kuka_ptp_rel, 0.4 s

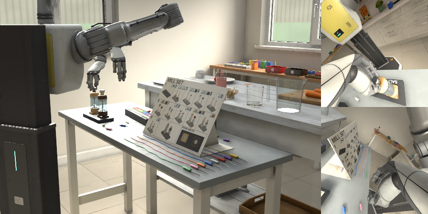R joints 98 55 -95 120 -58 98 40, 367 -181 263, 0 0 -100, -79 -62 0, 38, tips 14 23 134, 25 78 135, 7 78 135, -11 43 71. L joints 85 41 -80 97 127 -91 -106, 529 84 169, 0 -1 -100, 100 7 0, 20, tips 16 -32 134, 26 -68 135, 7 -69 135, -11 -46 61. Torso joints 721. Base. Camera -1282 -1116 529, 89 39 -22, 40 -92 0

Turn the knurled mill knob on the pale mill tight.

R: GRIP(38.4)
L: PTP_REL {A1 0.89, A2 -3.10, A3 -0.60, A4 0.20, A5 -3.55, A6 -6.66, A7 -10.78}
L: GRIP(4.5)
